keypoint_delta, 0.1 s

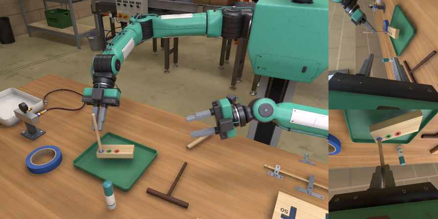R -212 468 612, -9 69 -72, 99 -2 -14, 9. L 83 452 589, -96 26 -4, 27 95 -13, 46. Camera 618, 0 55 83, 100 1 0

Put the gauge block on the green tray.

R500509499509501500493501502 L500500500500500500500500500
